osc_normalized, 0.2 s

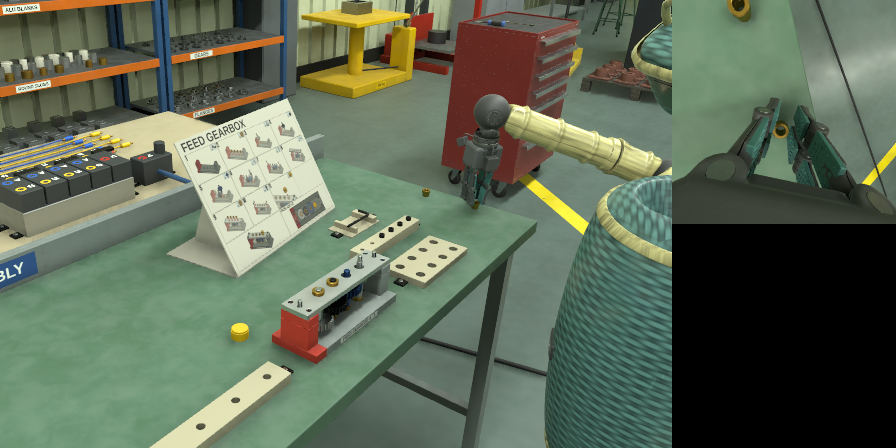R 401 -657 859, 7 -8 -99, -78 -62 0, 21. Base. Camera 305 977 1527, 25 -87 -44, -95 -29 4

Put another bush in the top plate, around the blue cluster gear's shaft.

[0.000, 0.010, 0.194, 0.002, -0.001, 0.138, 1.00, 0.000, 0.000, 0.000]
